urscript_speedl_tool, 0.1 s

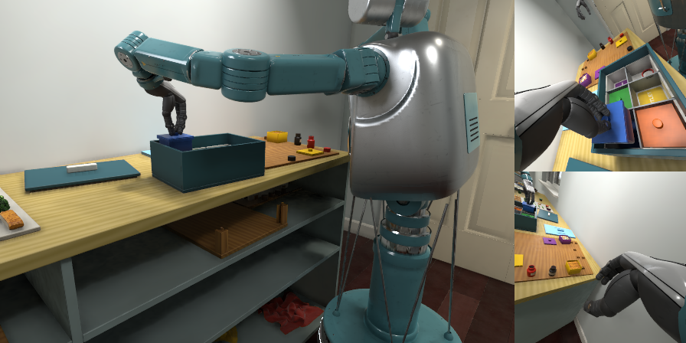R 343 26 1552, -17 95 -28, -98 -15 11, 48, tips 15 15 124, 21 78 126, 4 78 125. L -219 132 885, 3 100 2, -38 3 -93, 7, tips 14 -34 124, 24 -54 126, 6 -57 125. Base. Camera 1068, 1 27 96, 100 -2 0

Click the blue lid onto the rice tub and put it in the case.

speedl(in_tool([0.000, 0.000, 0.000, 0.00, 0.00, 0.00]), a=5) # right
rq_move(127) # right
set_thumb([0.000, 0.000, 0.000]) # right
set_index([0.000, 0.000, 0.000]) # right
set_middle([0.000, 0.000, 0.000]) # right
speedl(in_tool([-0.004, 0.006, 0.105, 0.00, 0.00, 0.00]), a=5) # left
rq_move(255) # left
set_thumb([0.000, 0.000, 0.000]) # left
set_index([0.000, 0.000, 0.000]) # left
set_middle([0.000, 0.000, 0.000]) # left
set_base([0.000, 0.000, 0.00])
